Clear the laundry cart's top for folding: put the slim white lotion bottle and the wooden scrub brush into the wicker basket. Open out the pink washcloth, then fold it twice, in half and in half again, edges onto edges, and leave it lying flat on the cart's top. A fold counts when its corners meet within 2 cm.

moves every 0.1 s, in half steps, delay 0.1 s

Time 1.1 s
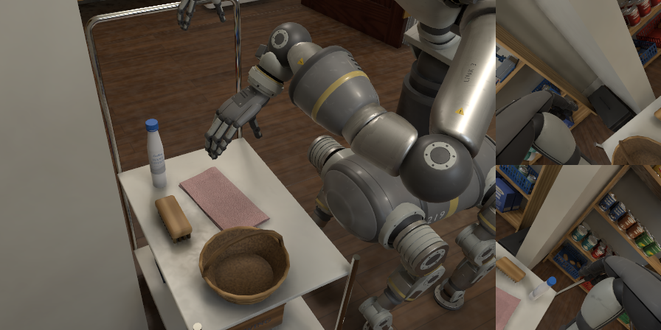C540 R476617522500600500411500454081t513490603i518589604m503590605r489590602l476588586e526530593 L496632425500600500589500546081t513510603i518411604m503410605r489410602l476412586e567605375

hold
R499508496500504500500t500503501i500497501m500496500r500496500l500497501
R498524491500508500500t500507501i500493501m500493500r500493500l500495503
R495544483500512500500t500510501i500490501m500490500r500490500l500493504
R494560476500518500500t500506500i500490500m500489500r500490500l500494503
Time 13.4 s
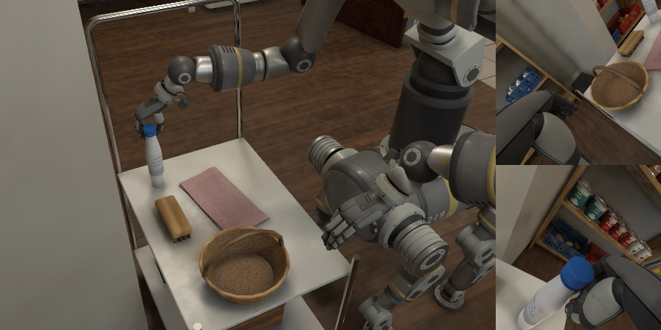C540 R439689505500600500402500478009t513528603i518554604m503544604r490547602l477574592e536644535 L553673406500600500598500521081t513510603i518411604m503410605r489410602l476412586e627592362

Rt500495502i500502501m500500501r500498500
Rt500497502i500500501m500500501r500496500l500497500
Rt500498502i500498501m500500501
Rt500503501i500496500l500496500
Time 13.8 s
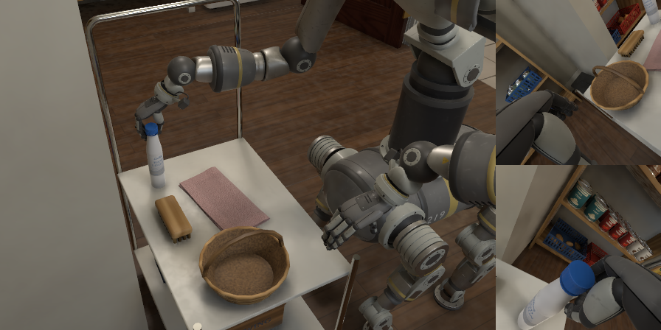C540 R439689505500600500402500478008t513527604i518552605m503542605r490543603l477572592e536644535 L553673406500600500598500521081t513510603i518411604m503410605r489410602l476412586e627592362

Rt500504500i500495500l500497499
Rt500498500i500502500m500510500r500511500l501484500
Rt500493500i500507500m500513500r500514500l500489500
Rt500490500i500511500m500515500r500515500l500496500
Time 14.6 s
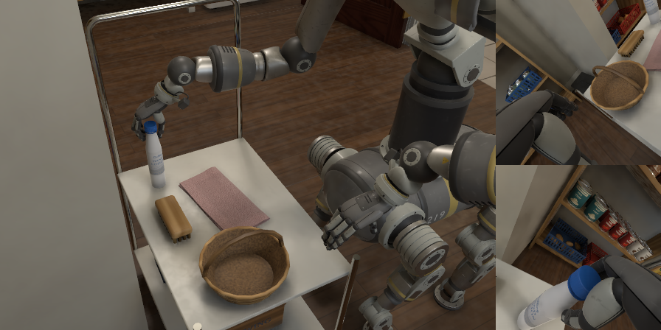C540 R439689505500600500402500478030t512518605i518561605m503560605r490559602l477563591e536644535 L553673406500600500598500521081t513510603i518411604m503410605r489410602l476412586e627592362

hold
Rt500498500i500502500m500502500r500502500l500502500
Rt500495500i500505500m500505500r500506500l500505500
Rt500492500i500508500m500508500r500509500l500509500
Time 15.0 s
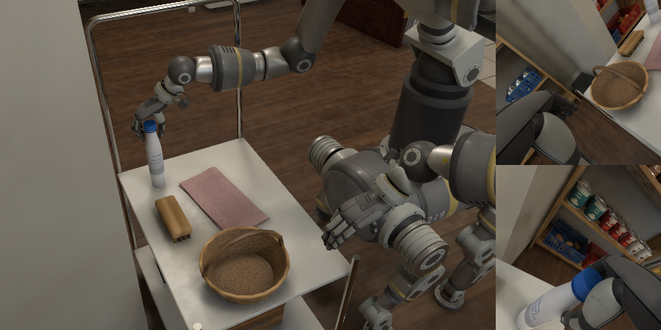C540 R439689505500600500402500478033t512517605i518562605m503562605r490562602l477564592e536644535 L553673406500600500598500521081t513510603i518411604m503410605r489410602l476412586e627592362

Rt500491500i500509500m500509500r500509500l501508500
hold
Rl500502500
Rl500501500
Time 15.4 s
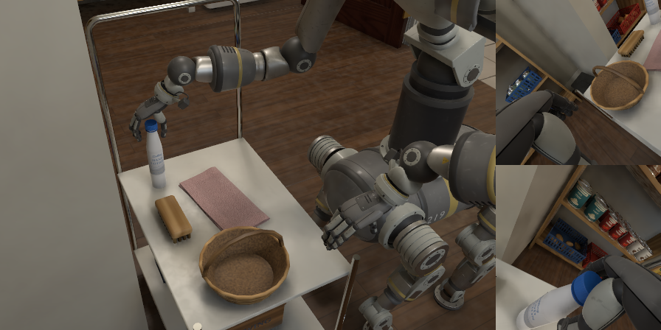C540 R439689505500600500402500478052t512508605i518572605m503571605r489572602l477573592e536644535 L553673406500600500598500521081t513510603i518411604m503410605r489410602l476412586e627592362

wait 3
R503500494
R506500492
R506500489
R506500489
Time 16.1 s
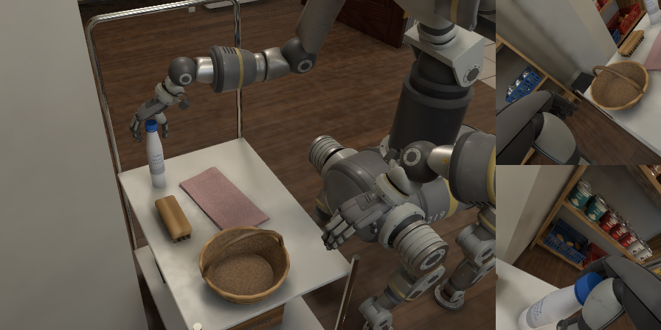C540 R440689504500600500402500478052t512507605i518572605m503572605r489572602l477574592e536644534 L553673406500600500598500521081t513510603i518411604m503410605r489410602l476412586e627592362

hold
hold
hold
Rt500503500i500497500m500496500r500497500l500497500
Rt500505500i500495500m500495500r500495500l500495500
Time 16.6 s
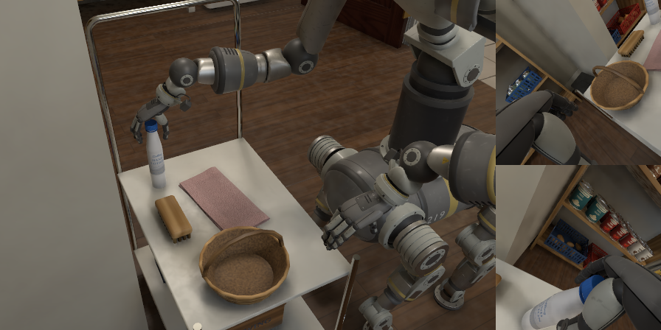C540 R440689503500600500402500478052t512507605i518572605m503572605r489572602l477574592e537644534 L553673406500600500598500521081t513510603i518411604m503410605r489410602l476412586e627592362

Rm500495500
Rt500504500i500495500m500495500r500495500l500496500
Rt500504500i500495500m500495500r500495500l500496500
Rt500504500i500495500m500495500r500495500l500496500
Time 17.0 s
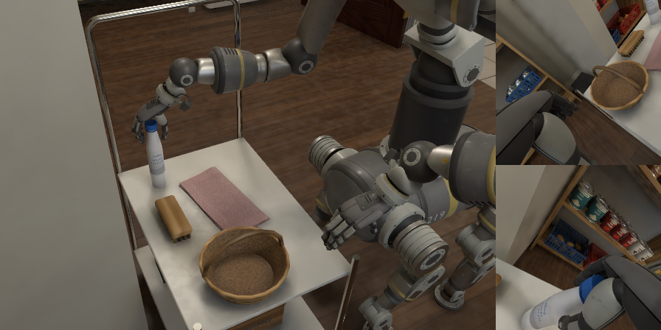C540 R440689503500600500402500478041t512512605i518566605m503565605r490566603l477568592e537644534 L553673406500600500598500521081t513510603i518411604m503410605r489410602l476412586e627592362

Rt500504500i500495500m500495500r500494500l500496500
Rt500504500i500494500m500495500r500494500l500496500
Rt500504500i500494500m500495500r500494500l500496500
Rt500505500i500494500m500494500r500494500l500496500
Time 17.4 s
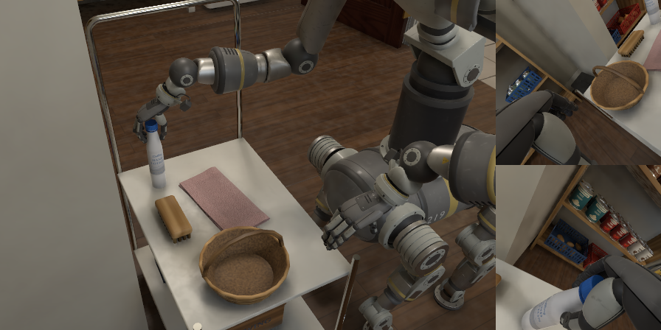C540 R440689503500600500402500478031t512516605i518560606m503559606r490559603l477563592e537644534 L553673406500600500598500521081t513510603i518411604m503410605r489410602l476412586e627592362

Rt500504499i500497499m500499499r500495500l500495500
Rt501513497i500494498m500498498l500494500
Rt502522494i499490497m500496498
Rt502523493i499488497m500494498
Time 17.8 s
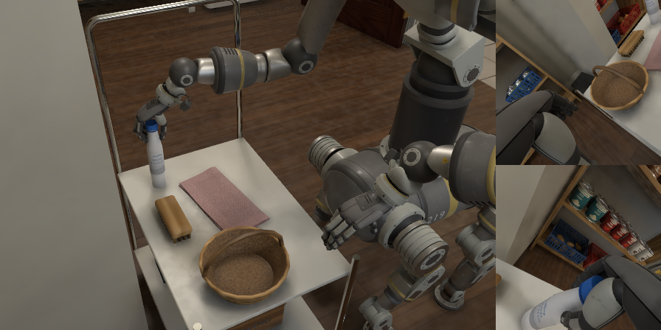C540 R440689503500600500402500478028t512518604i518559605m503559605r490553603l477557592e537644534 L553673406500600500598500521081t513510603i518411604m503410605r489410602l476412586e627592362

Ri499487497m500492498r500499500l500498500
Rt502521494i500486496l500498500
hold
Ri499485496
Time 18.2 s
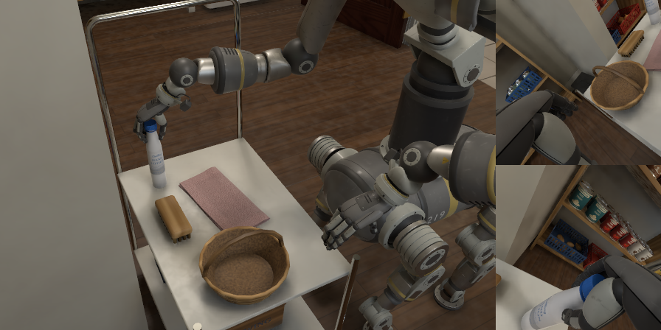C540 R440689503500600500402500478026t513520604i518559606m503558605r490552603l477554592e537644534 L553673406500600500598500521081t513510603i518411604m503410605r489410602l476412586e627592362

hold
hold
R500482500
R501460499
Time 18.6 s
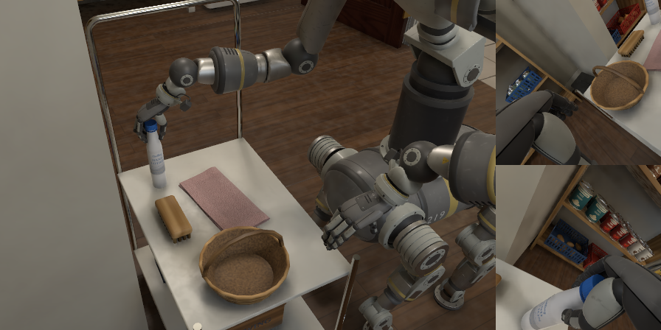C540 R440689503500600500402500478026t513519604i517558606m502558605r490552603l477553592e537644534 L553673406500600500598500521081t513510603i518411604m503410605r489410602l476412586e627592362

R500432500
R501412499
R508398488500496500500
R518400472500492500500
